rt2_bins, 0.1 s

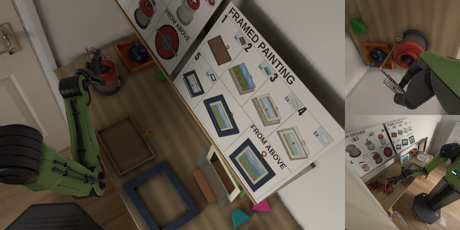R 553 -294 204, 97 -23 3, 3 1 -100, 5, tips 16 31 124, 16 59 125, 7 45 63, -10 43 55. Base. Camera -236 -430 1257, 46 -9 -88, -7 -100 6

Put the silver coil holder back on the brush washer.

0 129 128 122 128 128 129 255 128 128 128 128 128 128 128 128 128 128 128 128 128 128 128
